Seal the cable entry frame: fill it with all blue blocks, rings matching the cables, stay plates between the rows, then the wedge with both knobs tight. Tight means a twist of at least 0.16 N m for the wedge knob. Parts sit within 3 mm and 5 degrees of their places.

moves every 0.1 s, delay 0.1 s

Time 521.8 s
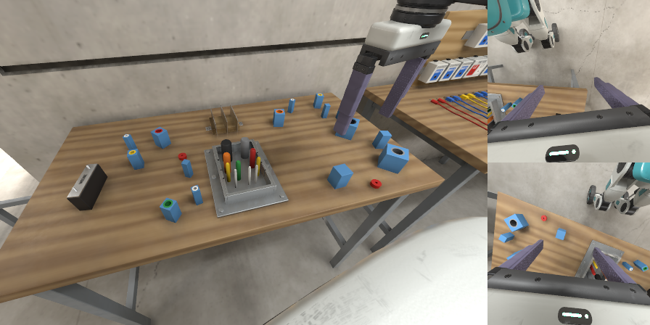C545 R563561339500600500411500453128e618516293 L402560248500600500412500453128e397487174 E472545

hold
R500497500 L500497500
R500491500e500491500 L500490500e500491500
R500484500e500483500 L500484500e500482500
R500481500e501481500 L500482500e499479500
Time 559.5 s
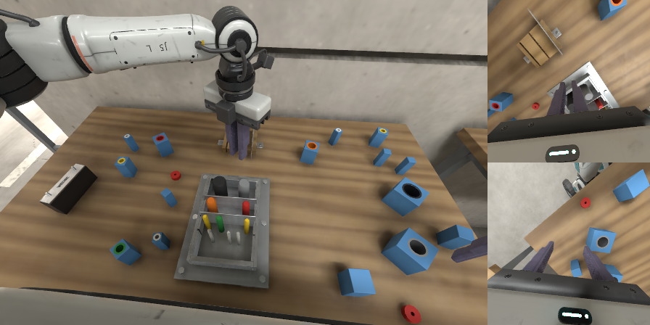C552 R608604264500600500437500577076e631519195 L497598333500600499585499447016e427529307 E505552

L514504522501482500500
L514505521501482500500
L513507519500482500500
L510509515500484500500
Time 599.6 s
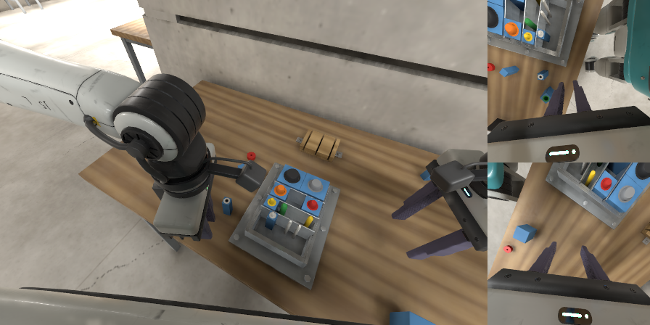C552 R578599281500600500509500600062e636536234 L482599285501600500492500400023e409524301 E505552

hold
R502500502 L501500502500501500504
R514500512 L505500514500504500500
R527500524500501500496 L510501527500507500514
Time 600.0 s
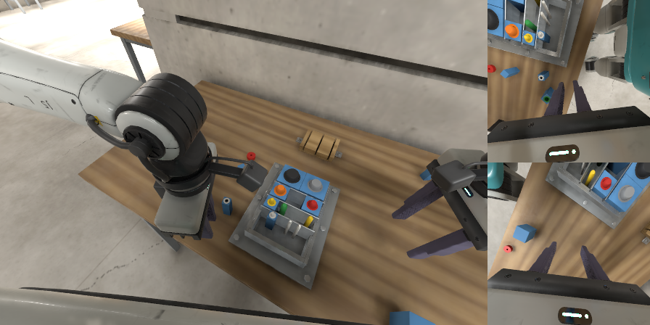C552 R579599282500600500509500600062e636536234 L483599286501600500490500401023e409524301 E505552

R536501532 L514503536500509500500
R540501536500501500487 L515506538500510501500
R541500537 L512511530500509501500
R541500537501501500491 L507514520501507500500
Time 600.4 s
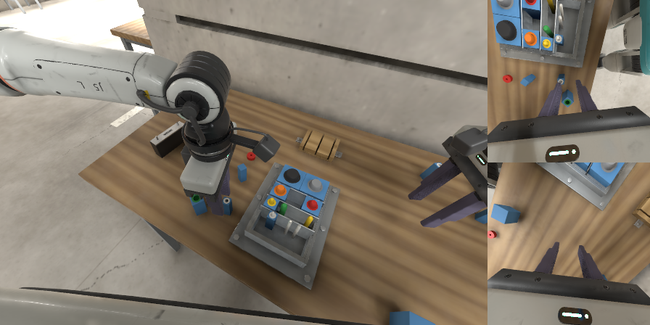C552 R597599298500600499511501599049e636537234 L489602302499600499475499403037e415528304 E505552

R540501536501502499500 L503509510501504499500
R540501536501502499496
R540502537
R541503538501501499500
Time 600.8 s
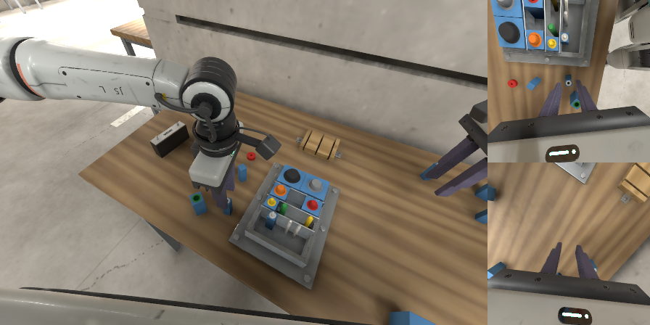C552 R614599314499600500513501599036e634538242 L490604305500600500471500404037e415529304 E505552

R541504537e491497527 Le501500500
R539506536501501499500
R533508531501501499500
R524511523
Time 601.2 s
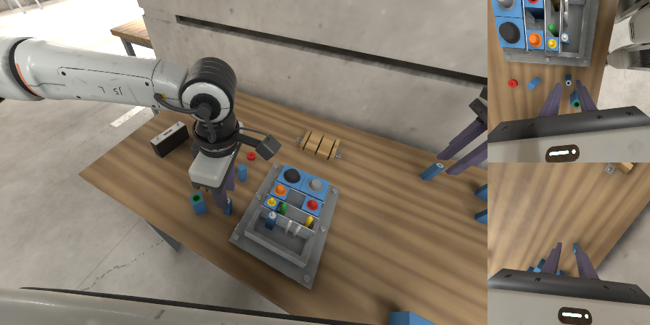C552 R629602327499600499514501599036e631537251 L490604305500600500471500404037e415529304 E505552

R513508513
R504503505
hold
hold
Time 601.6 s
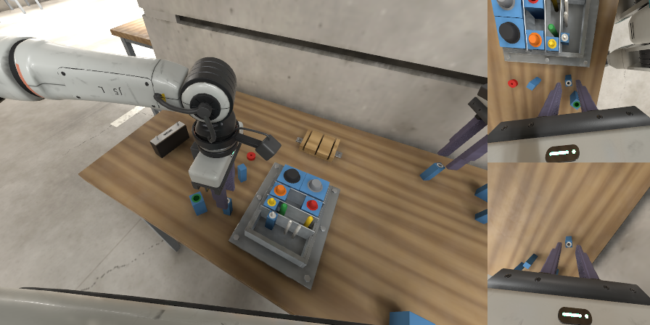C552 R634604331500600500514500599036e628538257 L490604305500600500471500404037e415529304 E505552

L500508501500498500500
L500516501500497500500
L500517500500498500500
L500514500
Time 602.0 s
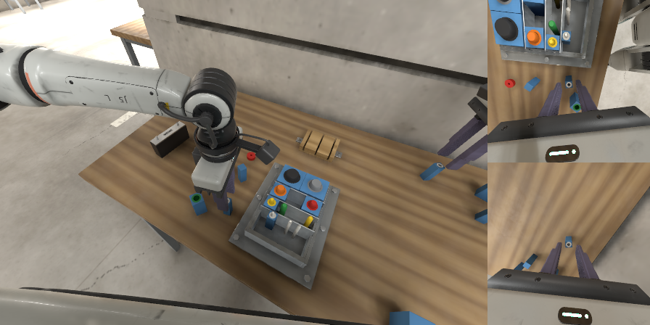C552 R634604332500600500514500599036e628538257 L490609305500600500474500403037e415532304 E505552

L500508500
hold
hold
L500499500500500500479
hold
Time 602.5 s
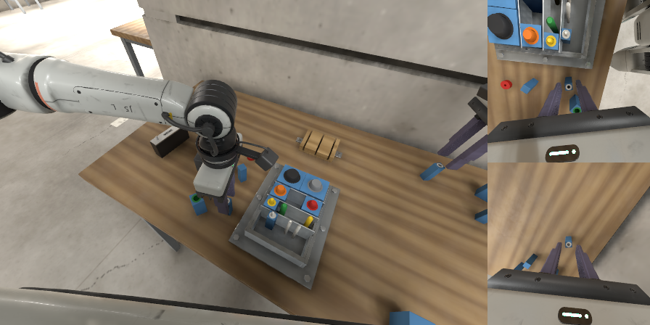C552 R634604332500600500514500599036e628538257 L490611305500600500474500403037e415533305 E505552

L500500500
hold
hold
hold
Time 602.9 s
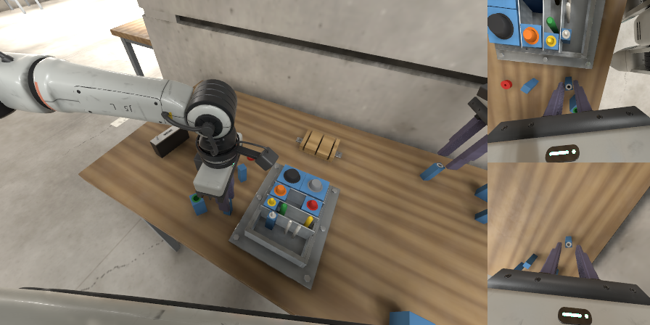C552 R634604332500600500514500599036e628538257 L490611305500600500474500403019e415533305 E505552

L500497500500500500490
L502479499500502500490e501486499
L505460498500505500491e505477499
L514453494500507501500e513474501
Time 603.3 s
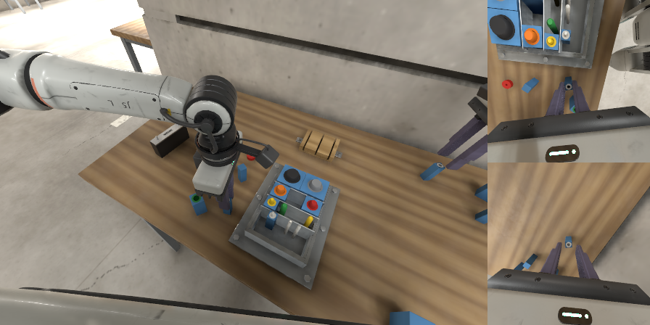C552 R634604331500600500514500599036e628538257 L491605304500600500472500404019e416527304 E505552

L524456490500507501500
L536468485500507500500
L545481481500508500500
L549492479500508500500
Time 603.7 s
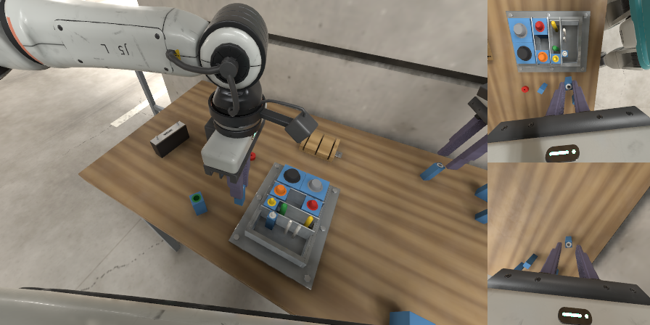C552 R634604332500600500514500599036e628538257 L503589299500600500462500408019e431520306 E505552

L549499479500507499500
L542503483500506499500
L532505487500505499500
L518504492
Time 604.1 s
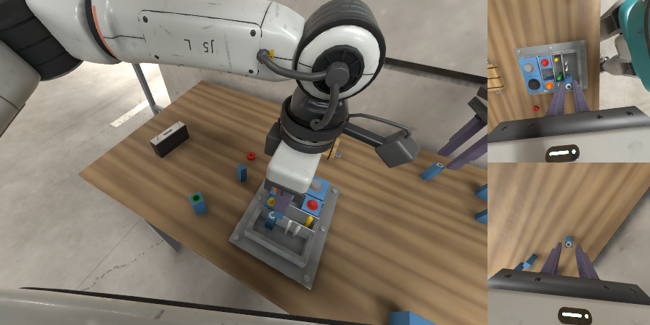C552 R634604332500600500514500599036e628538257 L522588291499600500452500412019e450520306 E505552

hold
hold
hold
R500503500500494500500 L500506501
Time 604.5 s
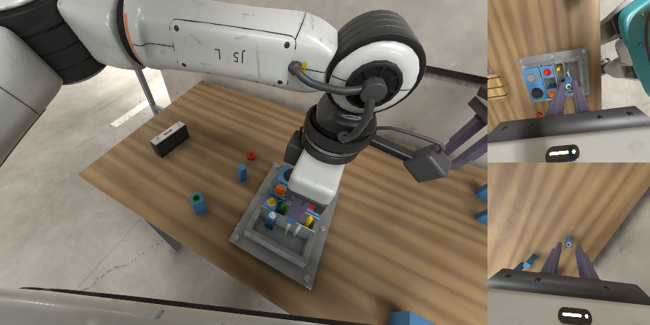C552 R634604332500600500514500599036e628538257 L525589290500600500451500413019e452520306 E505552

R499506500500489500500 L500513501
R498506500500487500500 L500516501
R499506500500489500500 L500517500
R500511500500494500500 L500522500
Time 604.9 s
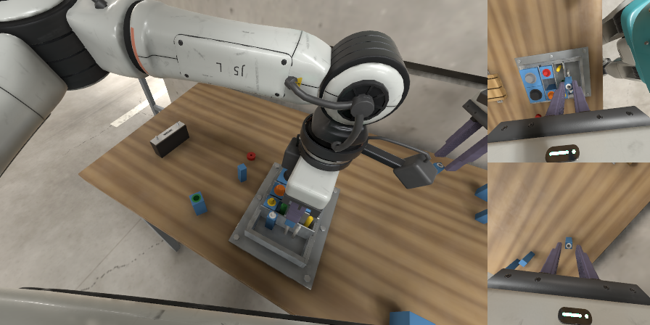C552 R634606331500600500501500600036e628539257 L525593290500600500451500413019e452522306 E505552

R500516500500498500500 L500527500
R500512500 L500527500
L500524500
L500514500
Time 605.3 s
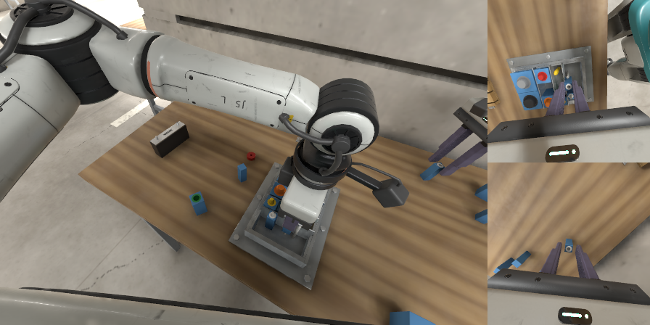C552 R634611331500600500496500600036e628540257 L525604290500600500451500413019e452528307 E505552

L500504500
hold
hold
R500500500500500500479 L500500500499500500510
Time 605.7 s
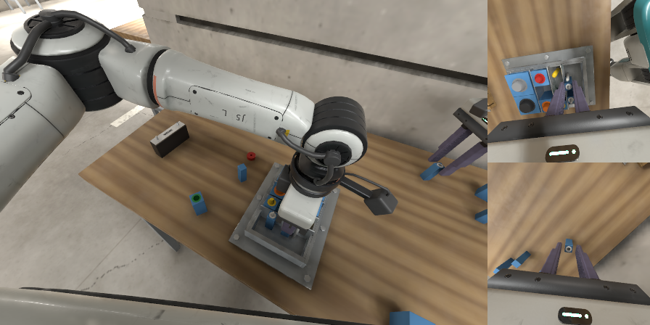C552 R634611332500600500496500600036e628541257 L525608290500600500451500413019e453530307 E505552

L500500500499500500504
hold
hold
hold
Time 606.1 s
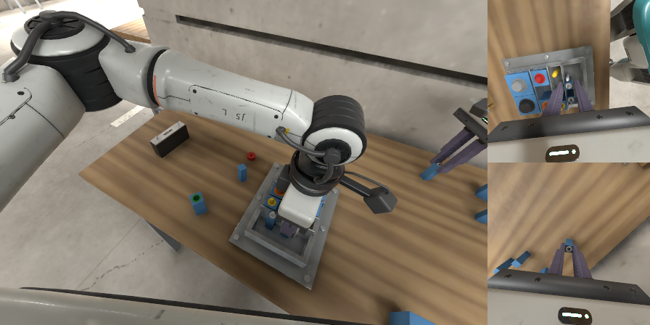C552 R634611332500600500496500600019e628541257 L525608290500600499451499413029e452530307 E505552

hold
R498497499500500500490 L499498500
R492482497500502500490 L497485501500501500500
R485467494500504500491 L491473503500503500500
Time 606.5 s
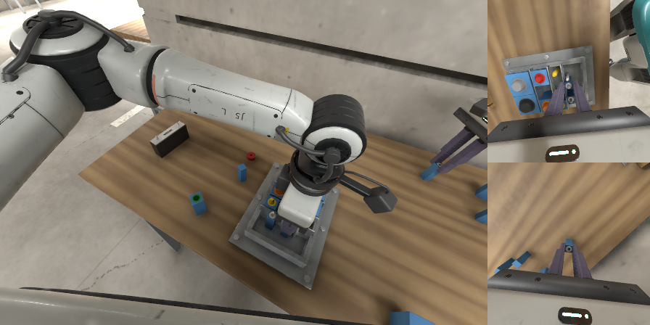C552 R632608331500600500497500600019e628540256 L524605290500600499451499413023e451529307 E505552

R473466488500506500500 L474478508500508500500e473485501
R461473483500507500500 L457490514500514500513
R455480481500507500500 L448496517500517500500
R453484481499507501500 L447499516500517500523
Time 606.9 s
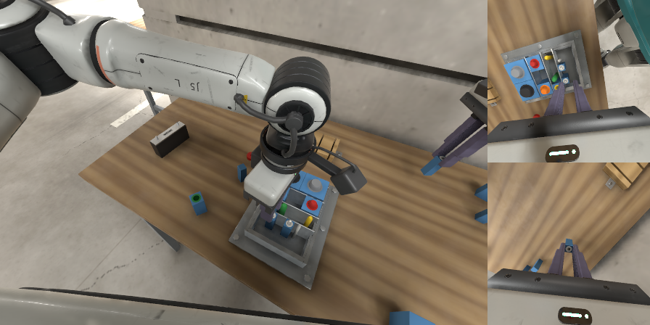C552 R617596325501600501506499600019e631536250 L508599295501600500436500423031e434525307 E505552

R452488480499507501500 L448500516500516501500
R452491480499507501500 L448501516500516501500
R451493480499507501500e499495502 L447503516500517501500
R450494480500507501500 L449506516500517501500
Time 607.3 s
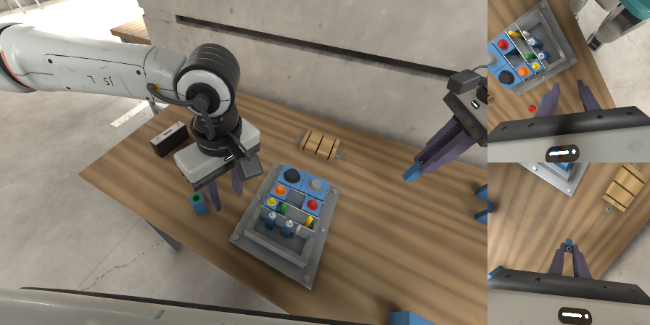C552 R599592317501600501516499599019e631536250 L488599301501600500421500439046e416527304 E505552

R450495479500507501500 L459511513500514501500
R451497479499507501500 L471515509500511501500
R452497480499507501500 L485510505500506501500
R451498480499507501500 L495503502500502500500
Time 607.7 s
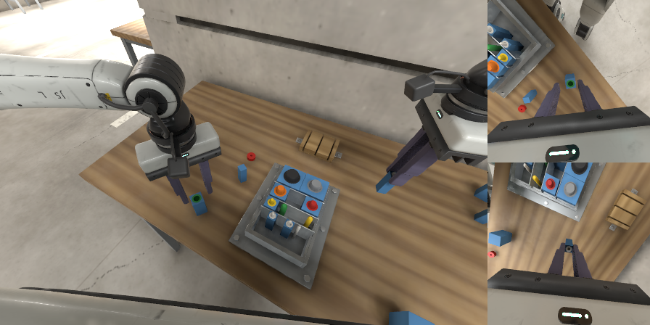C552 R575590307501600501527499596019e629534256 L472605306500600500410500456046e398531296 E505552

R451498480500507501500e487494522 L500500500
R451499480500508501500e483491525
R451499479500508501500e479493528
R451499480499507501500
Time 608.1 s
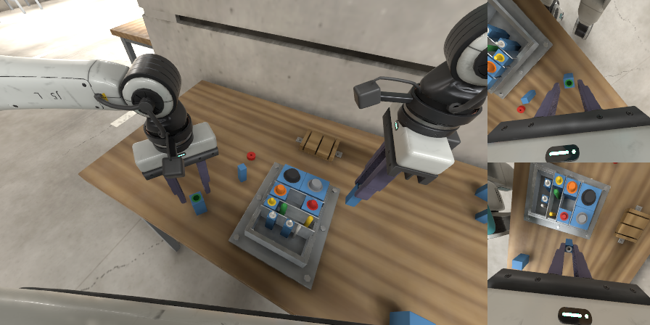C552 R554589298500600501538499593019e621531267 L472604306500600500410500456046e398531296 E505552

R452500480499507501500
R453500480500507500500
R459500483500506500500
R468500487500505501500
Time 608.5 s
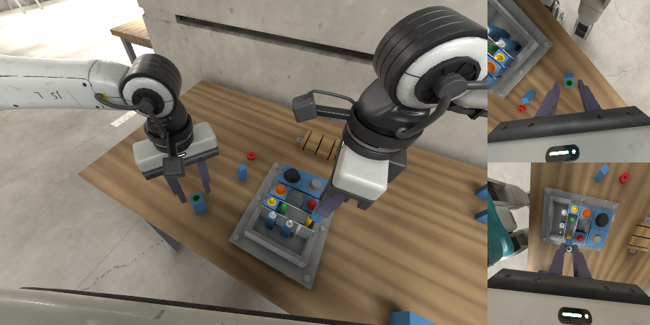C552 R534589289501600500547499588019e607529281 L472604306500600500410500456046e398531296 E505552

R483500493
hold
R500500500
hold
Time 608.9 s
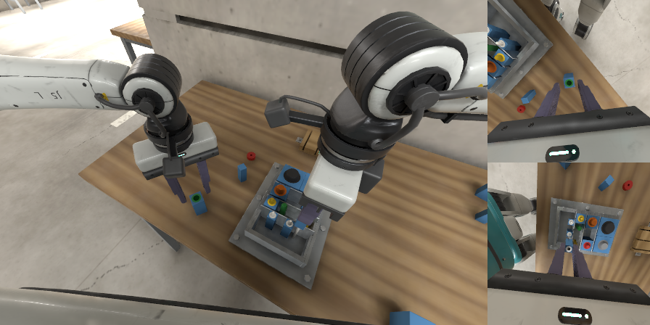C552 R529589287500600500549500587019e604528283 L472604307500600500410500456046e398531296 E505552

R500501500 L500501500
R500506500 L499508500
R499513500 L499515501500499500500
R499516500 L499517501e502503501
R499517500 L499514500e502502501
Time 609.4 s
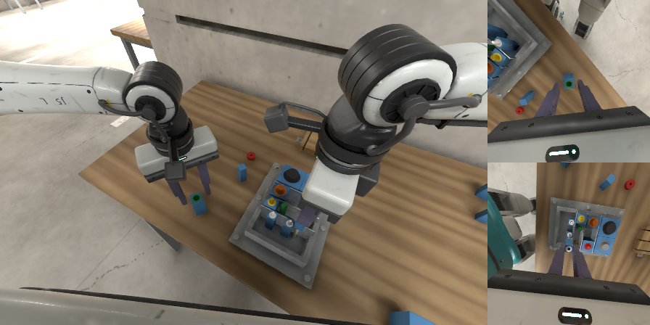C552 R529591287500600500549500587019e604530283 L472607307500600500411500455046e397533296 E505552

R499522500 L500507500e500503500
R500527500e500514500
R500527500e500513500
R499524500e500510501
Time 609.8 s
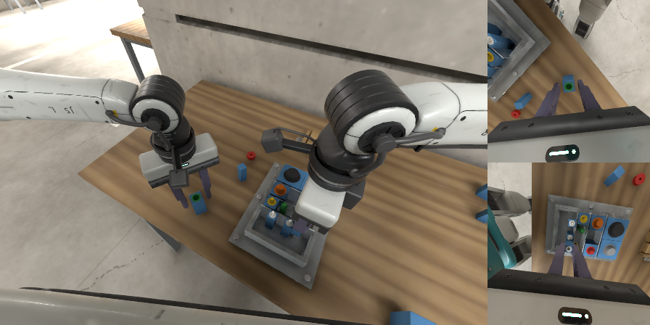C552 R529603287500600500549500587019e604536283 L472611307500600500411500455046e398533296 E505552

R499515500e499508500
hold
hold
hold
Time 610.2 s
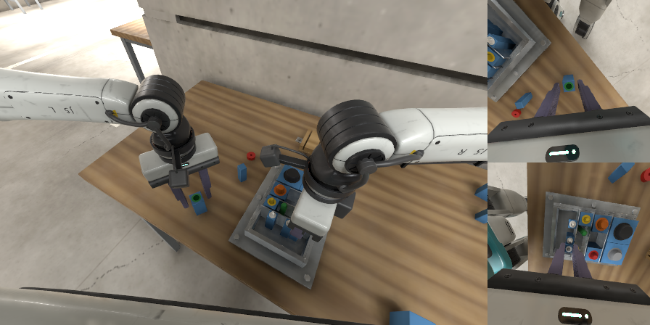C552 R529607287500600501549499587019e604538284 L471611307500600500411500455046e398533296 E505552

R499503500499500500510 L500500500500500500480
R499503500499500500504
hold
hold
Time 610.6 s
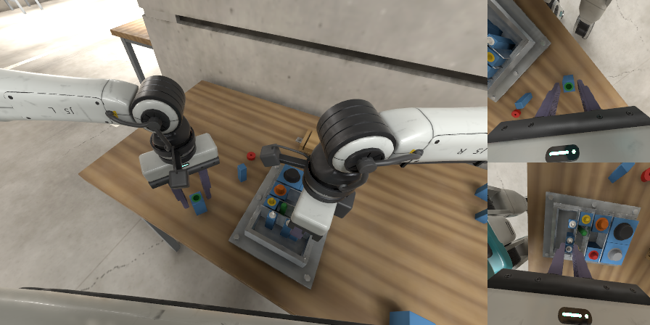C552 R529607287500600500549500587027e604538284 L472611307500600500411500455029e398533296 E505551

hold
R500500499
R500497499 L500500500500500500496
R500483499
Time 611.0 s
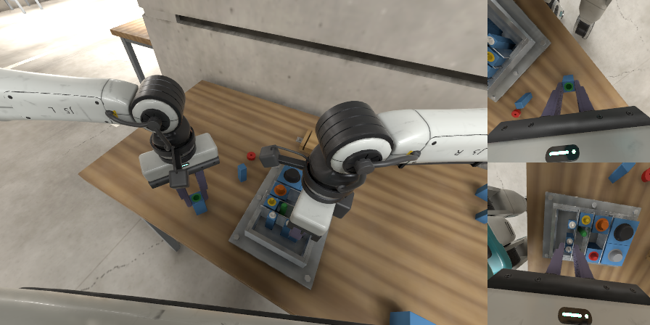C552 R529608287500600500549500587023e604538284 L472611307500600500411500455029e398533296 E505552

R504470501 L501497500500499500490
R522475505500502500500 L504481500500495500500
R542487509500503500500 L510464499500491501500
R553495511500504500500 L523460496500488501500
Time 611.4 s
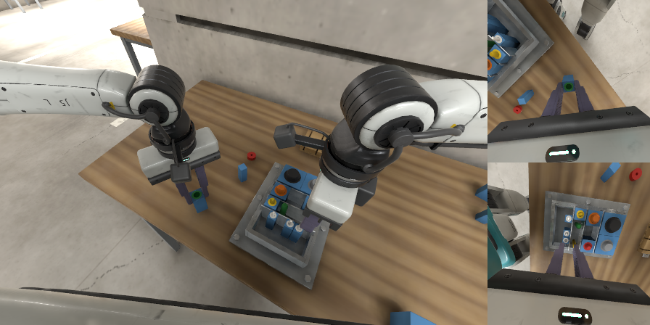C552 R538598289500600500551500586023e613534277 L474603307500600500414500449029e400529297 E505552

R555498512500504500503 L535466494500486500500
R554499512500503499500 L543475494500485500500
R554500511500503499507e526499459 L548482494500485500500
R555500511500504499500 L550488493500486500500
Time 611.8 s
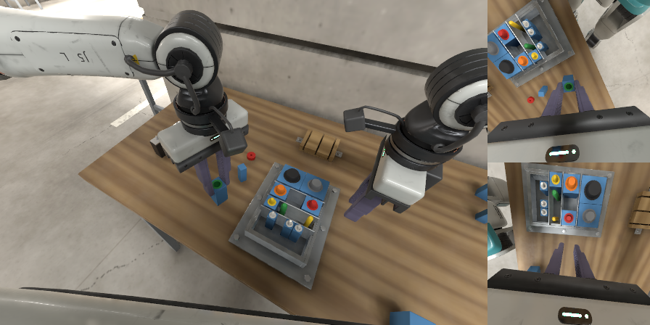C552 R562597294500600500555500583030e627534258 L491591304499600500427499431029e417522304 E505552

R555499512500504500505 L551492492500486499500
R554499512500503500500 L552495492501485499500
R554500512500503499504 L551498493501486499500e550493502
R554500512500504499500 L543500494500488499500e542494499
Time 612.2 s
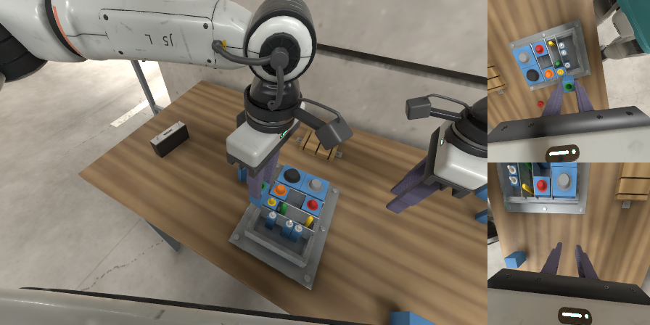C552 R586597300499600500560501580039e634536242 L514589301499600500444500417029e440519306 E505552

R554500512500504499505 L533500495500490499500
R554501512501504499500 L518500498
R554501511501503499500 L506500500
R553500512500503499500
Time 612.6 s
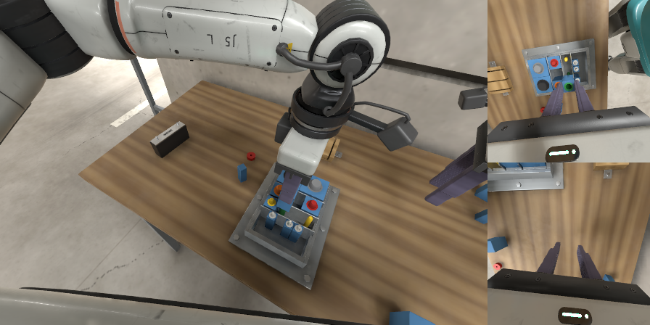C552 R610597305500600500564500577044e636536235 L523589299500600500452500413029e448518306 E505552

R553500512500504499500 L499500500500500500500
R554502512500504499500
R554502512501503499503
R554503513501503499500
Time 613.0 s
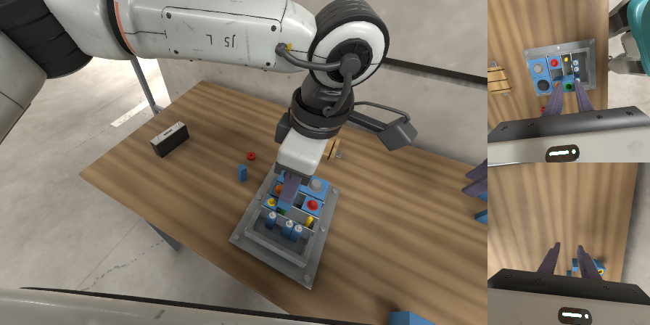C552 R630598309500600499568501574044e636537235 L523589299500600500452500412029e448518306 E505552

R554504513500504499500e497497515 Le499500500
R553505513500504499500
R551506513501503499500
R543512510501503499500
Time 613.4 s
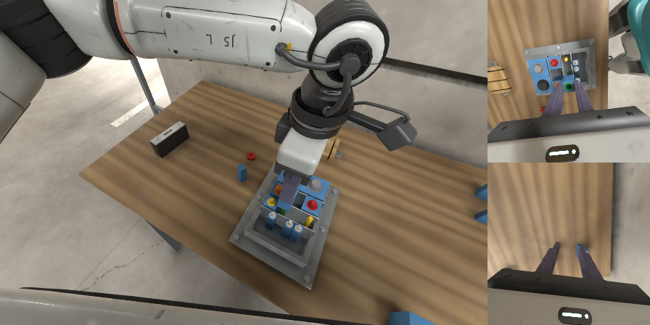C552 R656600315499600500572501569047e634536244 L523589299500600500452500412029e448518306 E505552

R532514508
R517509506500501499500
hold
hold
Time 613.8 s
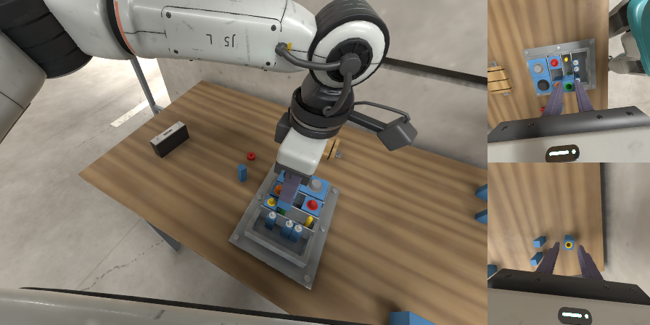C552 R665604317499600499573501568047e631537250 L523589299500600500452500413029e448518306 E505552

hold
R500508500501501499500 L501506500
R499516499501502499500 L501513500
R499518499500502500500 L500516500
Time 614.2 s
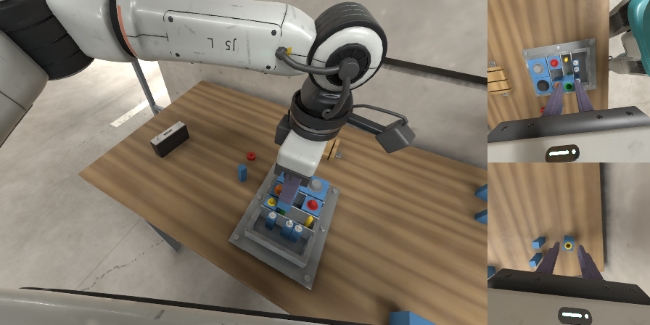C552 R665607317500600500574500567047e632538249 L523592299500600500452500412029e449520306 E505552

R500514500500501500500 L500516499
L500520500
R500502500 L500525500
L500526499
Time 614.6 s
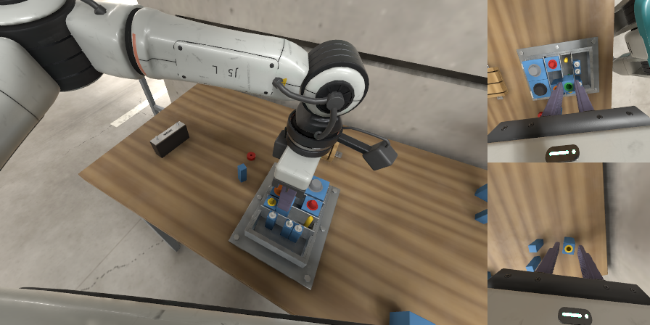C552 R665611317500600500575500566047e632540249 L523601299500600500452500412029e449524307 E505552

L500523499
L500514500
hold
hold
